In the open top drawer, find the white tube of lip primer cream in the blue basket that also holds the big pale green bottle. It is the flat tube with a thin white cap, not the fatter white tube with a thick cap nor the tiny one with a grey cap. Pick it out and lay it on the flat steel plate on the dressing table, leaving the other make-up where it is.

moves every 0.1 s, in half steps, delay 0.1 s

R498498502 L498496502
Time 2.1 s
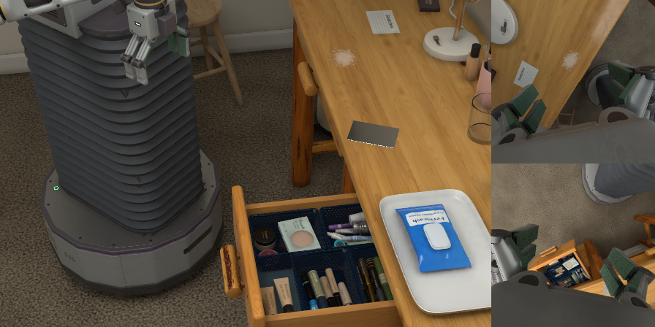C541 R451701560500600500560500580112e353659540 L557701657501600500439500421112e522658751

R504498500500514500500 L498494502
R514500498500538498493 L498492502
R522502493500558496500 L498488500
R528502493500572496500 L498484500
R530502493500580496495e526486501 L498482500
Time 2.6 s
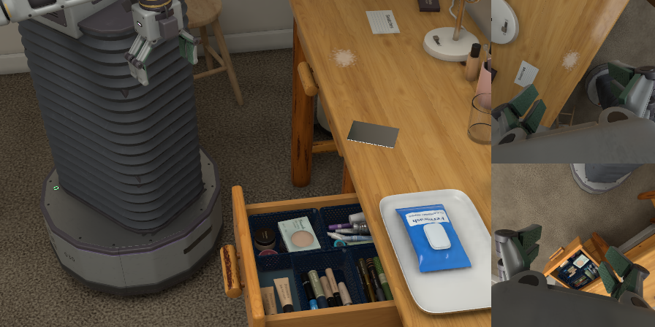C541 R455702558502600500587499550105e356658540 L557699657500600500439500420112e522657751

R538504491502582494500 L498480502
R546504489502584494500 L498476502
R548506487502584496495 L498476500
R548506487502584494500e540490503 L498476500
R550506487504584494496e540488505 L498476502
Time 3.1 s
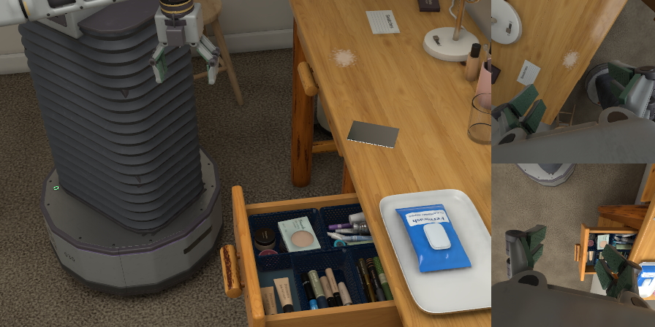C541 R468704555505600499596495472095e365655540 L557694657500600500439500421112e522656750

R548504487504584494500e542490505 L498478502
R548504489504584494500e540494505 L498480502
R548504487506584492495e542492507 L498482502
R550506487506584492500 L496486500
R548504487506584494500 L498488500
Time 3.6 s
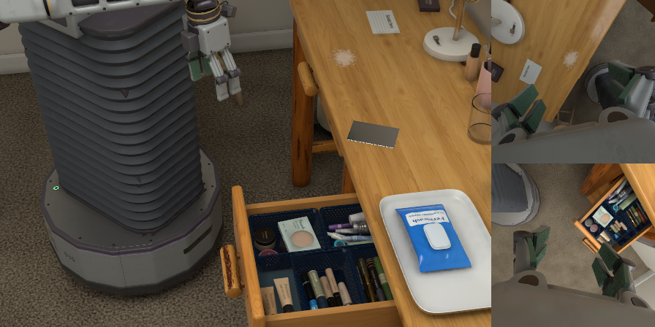C541 R482706551509600498546494411086e376652542 L557689657500600500439500421112e522654749

R548506489508586494495
R550506487510586492500
R552506486510586492496e546492515 L496496500
R550506487510588492500e549490517
R550504487510588492500e548500515
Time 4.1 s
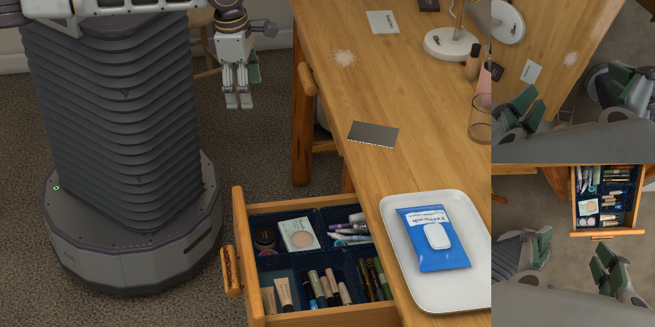C541 R497709548513599498465503406077e388651545 L557688657500600500439500421112e522654749

R550506487510588492495e553502516
R550506487512586492500
R550504487514586492495
R550504487514588492500
R552506486514590492496
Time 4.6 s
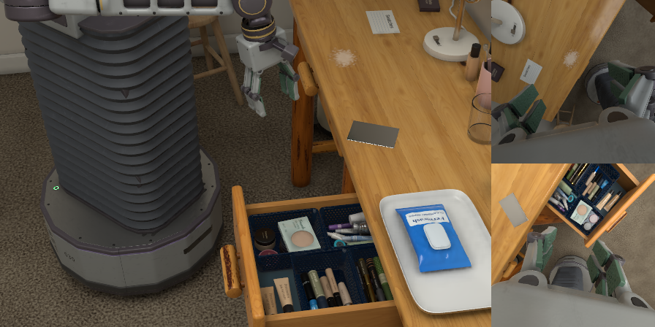C541 R510711544517599497411514456066e397651549 L557688657500600500439500420112e522654749

R552506486516590492500
R552506486516590492500
R552506486516590492495
R552506486518592489500
R552506484520592489496
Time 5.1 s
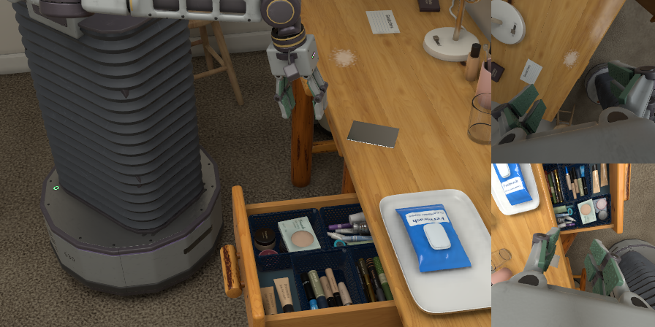C541 R526713540521598496411520541057e411654556 L557688657500600500439500420112e522654749

R546506487520590489500
R538504489520590489500
R530502491518582491500
R522500493516566494500
R512500498512544494500
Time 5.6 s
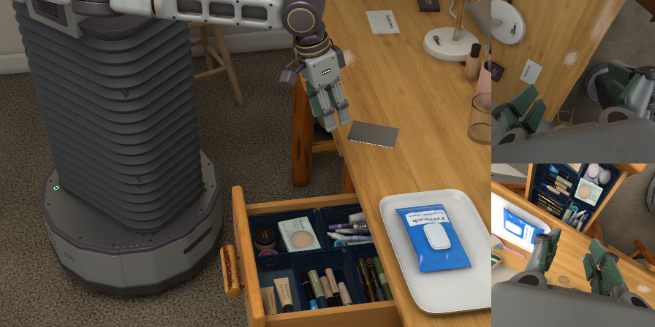C541 R538715537525597496477510597052e426659567 L557688657500600500439500420112e522654749

R502500498504520496497
L496496500
hold
hold
hold
hold
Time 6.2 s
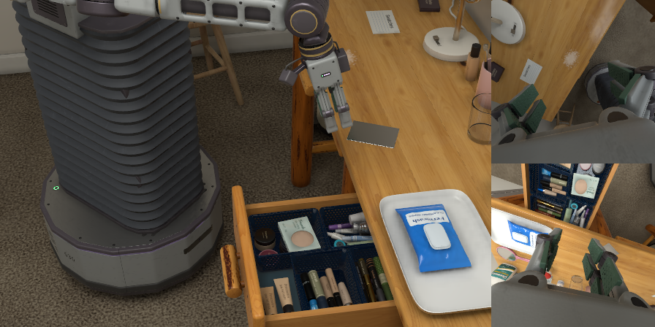C541 R539716537526596495486509599050e426660567 L557688657500600500439500420112e522654749

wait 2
R492494502 L494494500
R490494502
hold
L496496498
hold
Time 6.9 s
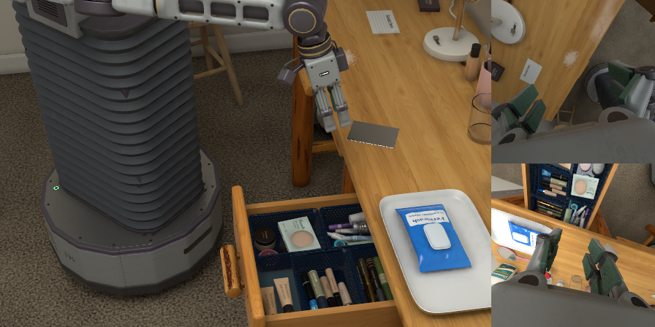C541 R539715537526596495486509599049e425659566 L556688657500600500439500420112e522654749

hold
R494498500 L496498500
R494504500e512512514 L496504500e502506494
R494514500e514522514 L496514500e502516492
R496524502e512538512 L498524500e502528492
R496532500e512546508 L498532500e502536492
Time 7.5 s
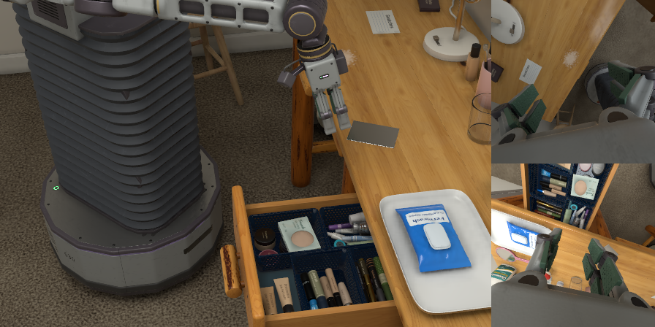C541 R538718537526596495486509599049e425662567 L556691657500600500439500421112e521657749

R496542500e512554508 L496540500e504544492
R494548500e510556506 L496548500e504548494
R494552500e510558506 L496552500e504550494
R494548500e510556508 L496546500e502548494
R496542502e512556508 L498540500e502544492
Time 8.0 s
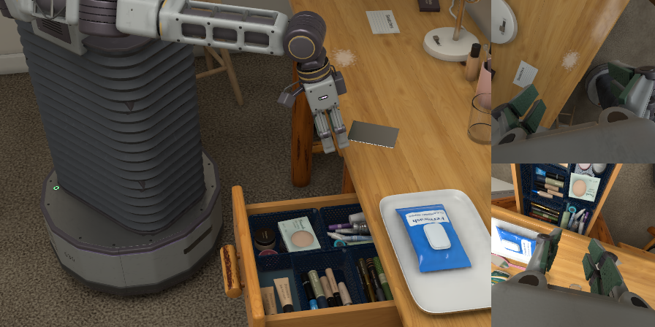C541 R538732537526596495486509599049e425675566 L556704657500600500439500421112e522670750

R496536502e512554508 L498538500e502542492
R494538502e510552508 L496538500e502544492
R494540500e510552508 L496538500e502544492
R496540500e512554510 L498540500e502544492
R496544500e512556508 L498544498e504548492
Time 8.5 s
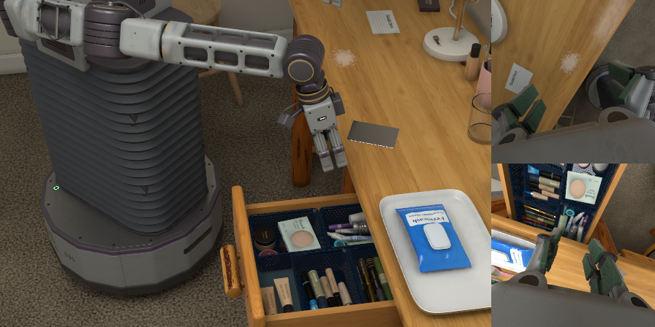C541 R538743537526596495486509599049e425685566 L556715657500600500439500420112e522680750

R496542502e510554508 L496540500e504546492
R496542500e510554508 L496542500e502544494
R494540500e510554508 L496540500e502544494
R494542500e510554508 L498542500e502546492
R496542502e510554508 L498540500e502546492
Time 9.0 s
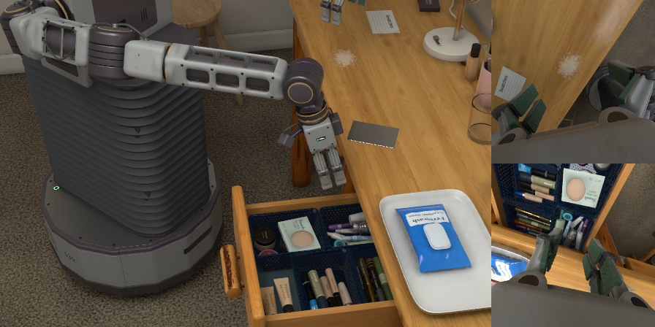C541 R538756537526596495486509599050e425700567 L556729657500600500439500420112e522695750

R496542502e510556508 L498540500e502546492
R496540500e510554508 L498538500e502544492
R496540500e510554508 L496540500e502544494
R496538500e510552508 L496538500e502544494
R496532500e510550508 L498532500e502542492
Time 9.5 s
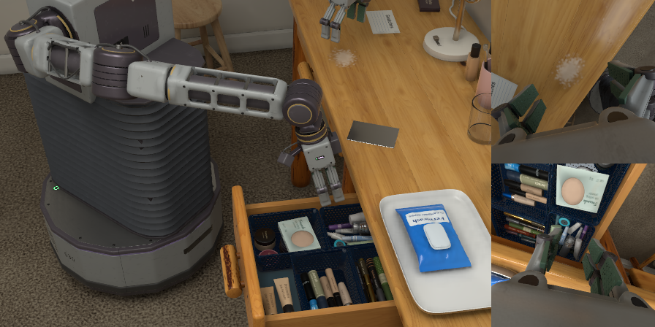C541 R539769537526596495486509599049e425712567 L556741657500600500439500421112e521707750

R496524500e510544508 L498526500e502536490
R496516502e510530508 L496514498e502522492
Re510518506 L496504500
hold
hold
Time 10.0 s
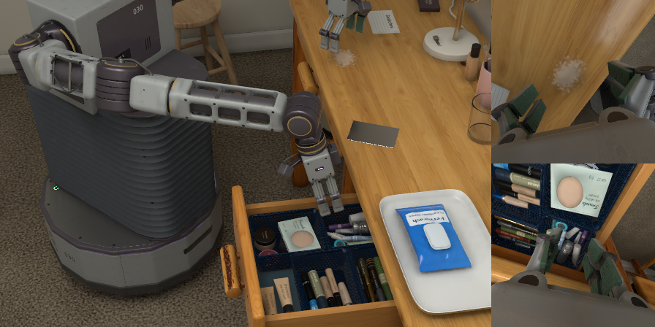C541 R539774537526596495486509599050e425717567 L556746657500600499439500420112e521712749

hold
hold
R502512500502500500485
R506526502504502498472
R510540504506504496500
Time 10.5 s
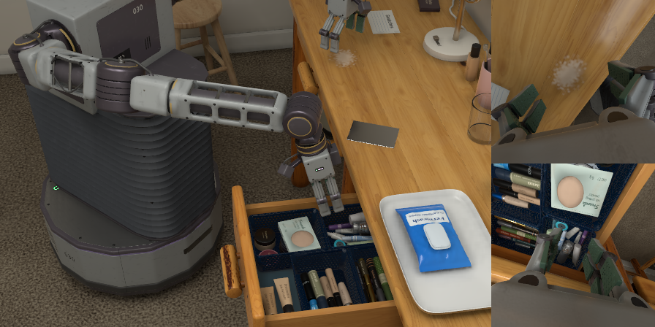C541 R539776537526596496486508599047e427720568 L556747657500600500439500421112e521712749

R514546504506504496500 L498498498
R512552506506504498500
R510552504
R508542502500502498500
R504532502
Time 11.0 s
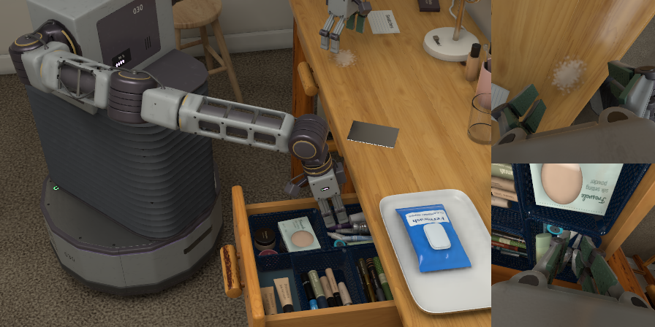C541 R544790538528596500489503599021e432729572 L556747657500600500439500421112e521712749

R502522502
R500514502
hold
hold
hold
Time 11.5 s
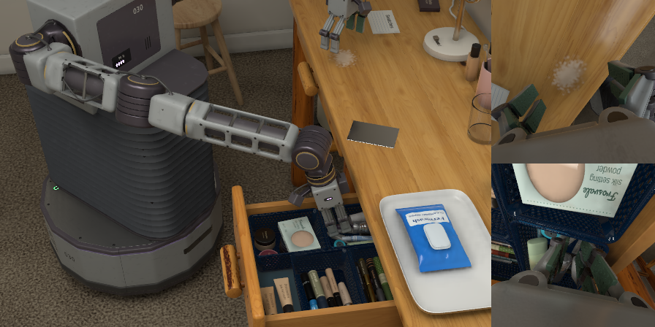C541 R545795538528596499490504599021e434732574 L556747657500600500439500421112e521712749

hold
R494498502
R494502502502502498500
R494506504502502496500
R496508504
R496508502500500498500
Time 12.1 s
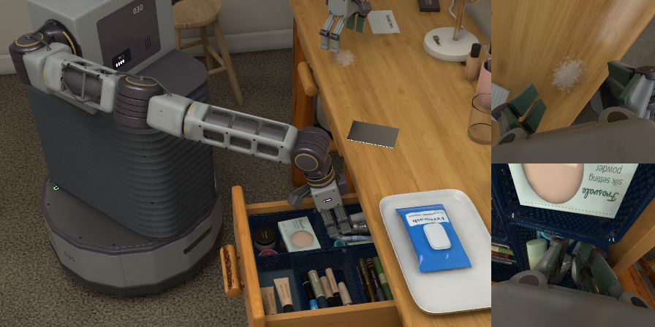C541 R545796538530595500491503600021e433732572 L556747657500600500439500420112e521712749

R498508502500500498500
R496506500
R496504500498500498500
R496504500498500498496
hold
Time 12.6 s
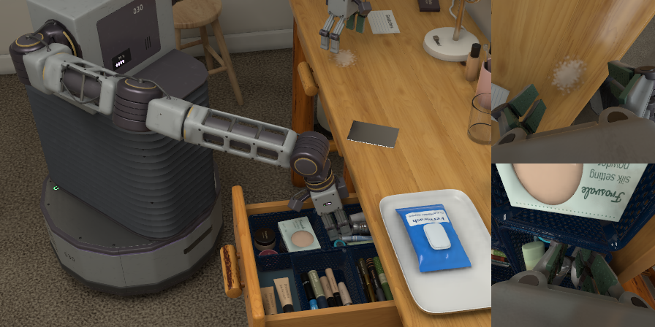C541 R546799538531595499491504599021e432733572 L556747657500600500439500421112e521712749

R496500502500500500491
R496500504500498500500
hold
R494500502500498500497
hold
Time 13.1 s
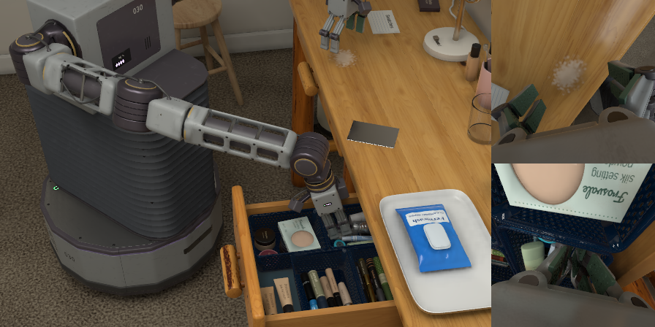C541 R546799538531595499490504599009e433734572 L556747657500600500439500421112e521712749

hold
R496502500500500500503
hold
hold
hold
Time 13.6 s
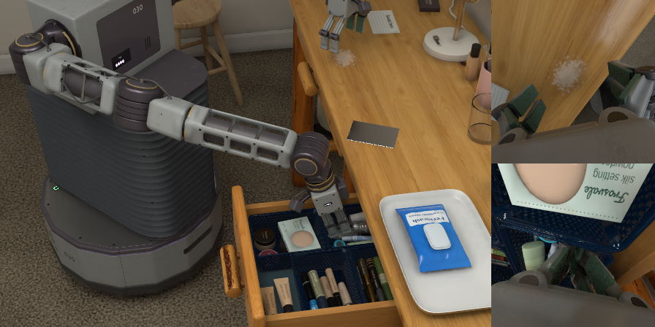C541 R546799538531595499489504599008e433734573 L556747657500600500439500421112e521712749

hold
hold
R494496502
hold
hold
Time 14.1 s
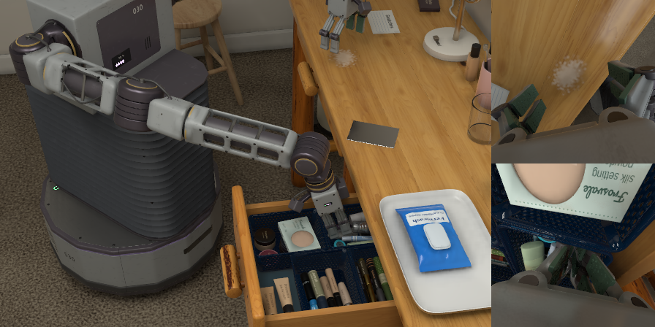C541 R546799538531595499489504599008e433734572 L556747657500600500439500420112e521712749

hold
R496496500500500500510
hold
hold
hold
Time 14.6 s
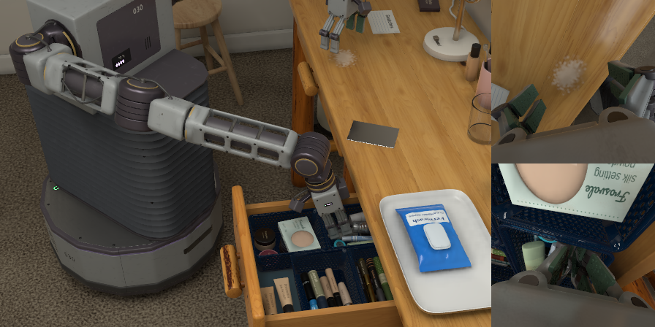C541 R546799538531595499489504599008e434734573 L556747657500600500439500421112e521712749

hold
hold
hold
hold
R494498502
R494502502500502498500
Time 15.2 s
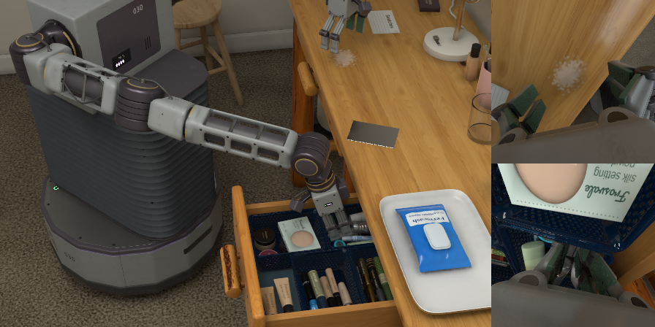C541 R546799538531595499489504599018e433734573 L556747657500600500439500421112e521712749

R494506502502502498500
R496506502
R496508502502500498500
R496510502
hold
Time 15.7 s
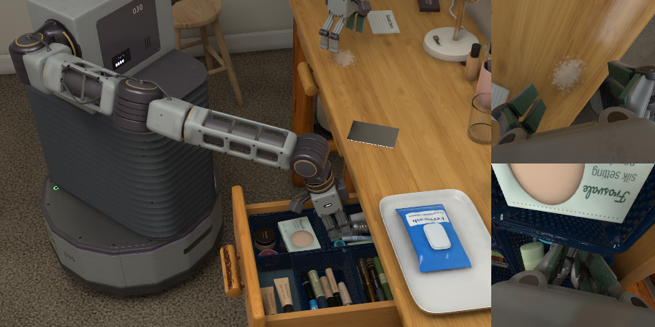C541 R546799538532595500490504599018e433734573 L556747657500600499439500421112e521712749

R496512502
R496512502502500498492
hold
hold
R496510504502500498497
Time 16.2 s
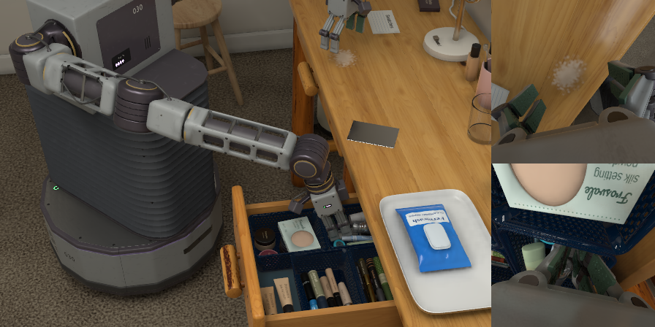C541 R546799538532595499491504599011e433735573 L556747657500600500439500421112e522712749

hold
hold
hold
hold
R494502504498498502500
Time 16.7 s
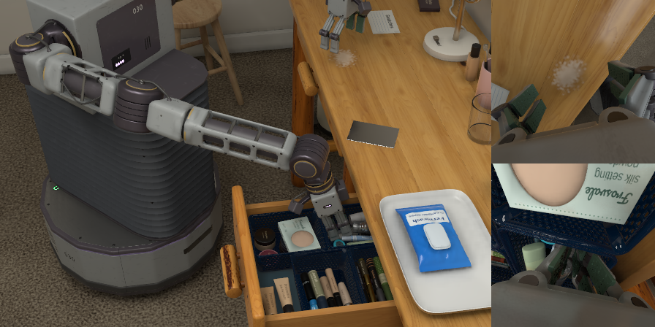C541 R546800537532595499491504599010e433734573 L556747657500600500439500421112e522712749

R494496502494496504500
R494494502488496508500
R492492502484498510500
R492494504488500506500
R492496502496500502507
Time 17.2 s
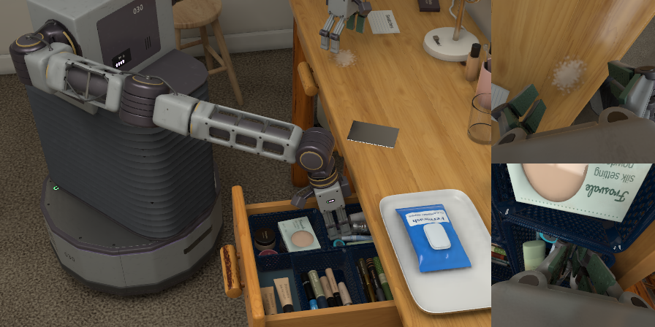C541 R546799538525596491487512598009e436734577 L556747657500600500439500421112e521712749

hold
hold
hold
hold
R496498500504500496500
R498498500508500492500
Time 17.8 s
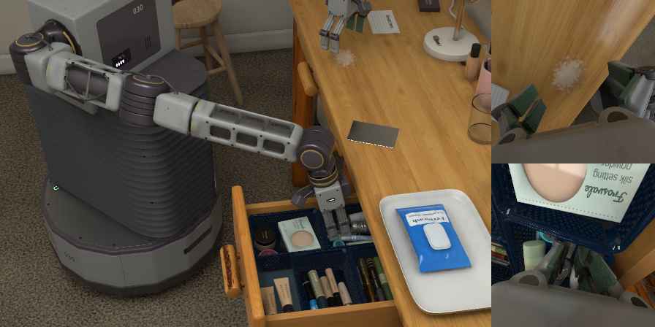C541 R546799538525596491487512598017e436734577 L556747657500600500439500421112e521712749

R498500498508500492500
R498502502506500494500
R496506504
R494506502
hold
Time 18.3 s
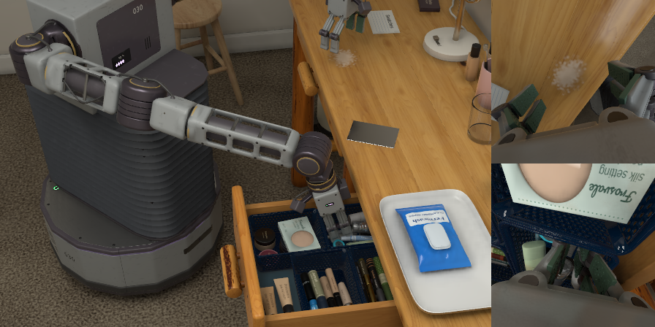C541 R546800537530595496488508599017e435735575 L556747657500600499439500421112e521712749

R494506502
R494506502500500500493
hold
hold
hold
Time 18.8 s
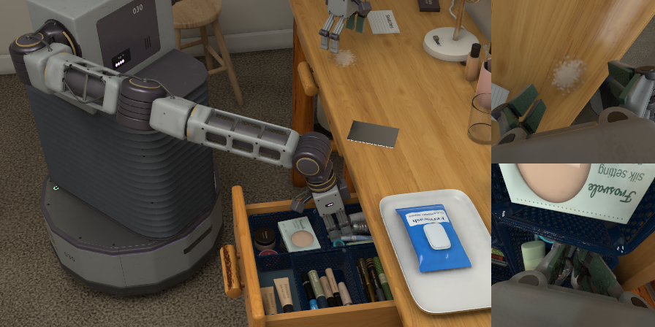C541 R546800538530595496488508599013e434735575 L556747657500600500439500421112e522712749

hold
hold
R494506500500500500497
R494506500500500500497
R494506500498500500497
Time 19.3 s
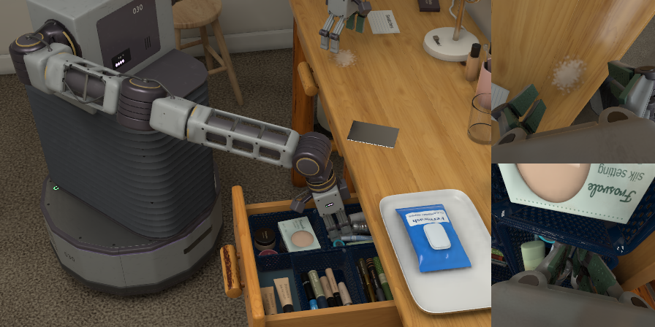C541 R546800538530595497488507599012e435735575 L556747657500600500439500421112e522712749

R494506500498500500497
hold
hold
hold
hold
